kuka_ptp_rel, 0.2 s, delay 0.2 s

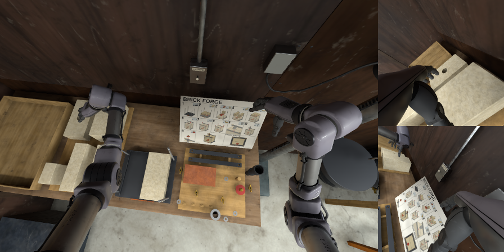R joints 13 22 134 39 -105 -4, 451 -270 392, 0 0 -100, 87 50 0, 96, tips 15 -12 123, 26 105 124, 5 106 125, -16 106 122, -40 102 103. L joints 34 7 53 -29 -84 82, 572 440 188, -6 -3 -100, -10 -99 4, 96, tips 15 30 112, 28 -123 112, 5 -124 114, -18 -124 110, -43 -118 90. Torso joints 786. Base. Head 0 68. Camera 216 0 934, 37 0 -93, 0 -100 0

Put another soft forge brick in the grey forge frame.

R: PTP_REL {A1 -0.03, A2 0.06, A3 0.02, A4 0.04, A5 0.03, A6 0.03}
L: PTP_REL {A1 0.84, A2 -0.21, A3 -5.24, A4 -0.72, A5 3.76, A6 2.34}
L: SET_thumb({thumb_x 0.0, thumb_y -1.5, thumb_z 0.3})
L: SET_index({index_x -0.1, index_y 0.3, index_z 0.9})
L: SET_middle({middle_x 0.0, middle_y 1.4, middle_z 0.6})
